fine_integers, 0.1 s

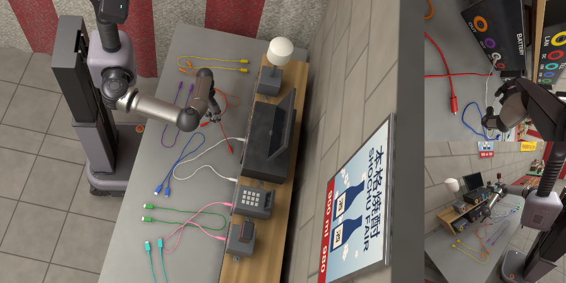R 431 -101 90, -32 -36 -88, 77 -64 -1, 15, tips 14 20 91, 14 58 91, 5 37 62, -8 34 55. Base. Camera 324 -1004 1816, 6 42 -91, 100 0 7
43051,-10077,9034,25963,12153,-6680,1454,1385,2037,9077,1421,5834,9128,506,3669,6244,-837,3368,5543,0,0,0

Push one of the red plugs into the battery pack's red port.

42311,-8374,5956,28405,7223,-7336,1432,1387,2070,9092,1351,5883,9159,505,3670,6296,-837,3365,5505,1,-5,1
